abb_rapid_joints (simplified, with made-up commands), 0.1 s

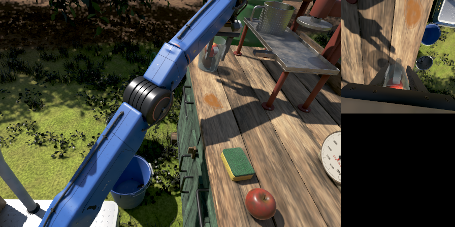R joints -48 44 21 7 108 -40, 840 612 962, 1 18 -98, -100 -1 -1, 60. Camera 572 -263 1392, 8 74 -67, 100 -3 9
MoveAbsJ [-48.2,43.6,20.7,6.7,107.5,-39.9], v10, fine, tool0;
g_MoveTo 60.0;

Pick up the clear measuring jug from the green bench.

MoveAbsJ [-48.1,43.8,20.3,6.7,107.8,-40.0], v20, fine, tool0;
g_MoveTo 20.0;
